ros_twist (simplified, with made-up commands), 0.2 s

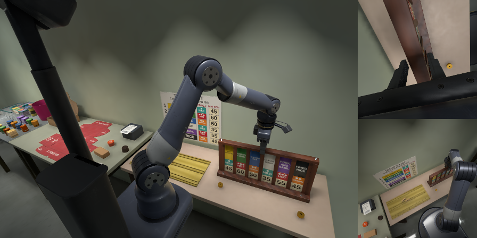R 469 -315 211, 5 -1 -100, -100 1 -5, 40. Base. Camera -293 -367 764, 75 48 -46, 49 -87 -11

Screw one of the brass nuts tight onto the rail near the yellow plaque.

twist: {linear: {x: -0.005, y: 0.005, z: 0.076}, angular: {x: 0.00, y: 0.00, z: 0.00}}
gripper: {position: 0.048}
cmd_vel: {linear: {x: 0.000, y: 0.000}, angular: {z: 0.00}}
